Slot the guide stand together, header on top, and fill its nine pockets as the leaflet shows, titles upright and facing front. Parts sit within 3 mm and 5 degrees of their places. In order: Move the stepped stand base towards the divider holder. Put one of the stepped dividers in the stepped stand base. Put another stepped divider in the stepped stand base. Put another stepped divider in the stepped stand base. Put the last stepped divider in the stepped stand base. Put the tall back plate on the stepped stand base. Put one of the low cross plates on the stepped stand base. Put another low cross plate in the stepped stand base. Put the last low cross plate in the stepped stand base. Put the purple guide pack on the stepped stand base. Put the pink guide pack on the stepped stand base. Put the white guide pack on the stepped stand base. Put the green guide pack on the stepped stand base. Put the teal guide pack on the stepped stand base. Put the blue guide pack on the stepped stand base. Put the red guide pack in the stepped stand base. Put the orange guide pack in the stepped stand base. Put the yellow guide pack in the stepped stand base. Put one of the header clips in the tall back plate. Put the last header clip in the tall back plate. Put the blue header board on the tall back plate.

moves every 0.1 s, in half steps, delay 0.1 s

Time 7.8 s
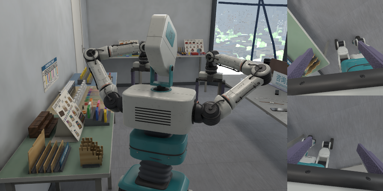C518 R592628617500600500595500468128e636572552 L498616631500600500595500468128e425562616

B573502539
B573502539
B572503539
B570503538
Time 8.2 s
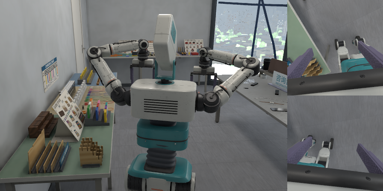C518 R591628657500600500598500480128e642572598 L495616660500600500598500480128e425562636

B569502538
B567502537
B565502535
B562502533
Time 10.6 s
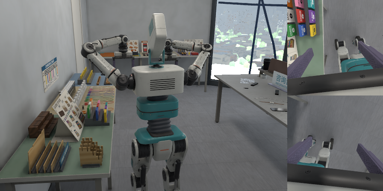C518 R543628779500600500596500528128e616572751 L457616737500600500596500528128e405562685

R496500501 B548503572
B550503575
B550504577
B550504577
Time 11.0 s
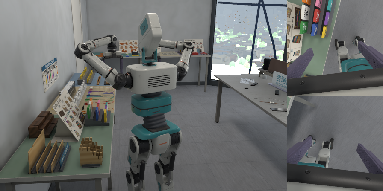C518 R510628801500600500587500549128e588572789 L435616740500600500587500549128e397562679

B549504575
B547503571
B543503566
B539502559
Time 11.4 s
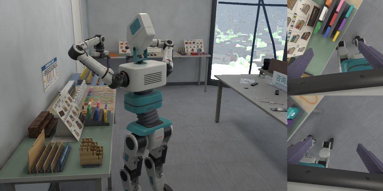C518 R472628814500600500574500567128e550572821 L413616739500600500574500567128e389562670

B533502551
B527501542
B521500532
B514500522
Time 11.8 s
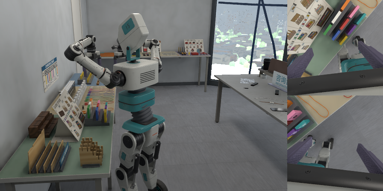C518 R446628818500600500563500578128e520572837 L399617735501600500563499578128e386562662

R504500499 L503500501 B507500511
R504498499 L503500501
hold
hold
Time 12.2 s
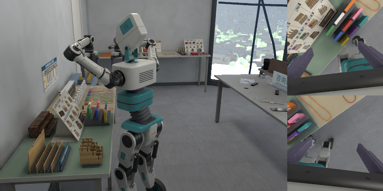C518 R442628818500600500561500579128e512572841 L397617734500600500561500579128e385562661

hold
R505504518 L478506496500506500497
R514510539 L454512490498512501491
R521516563 L430520483498518501500
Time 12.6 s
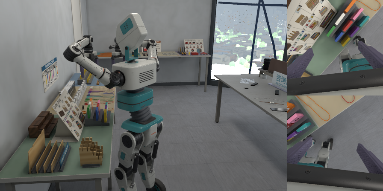C518 R443628821500600500561500579128e513573841 L394617733500600500563500577128e385563660

R526520581 L409526477498522501493
R530524591e540530512 L398528475498524504500e482536481
R532524592 L397526476498526504494e485530486
R533522591 L399526477498526504500e485530489
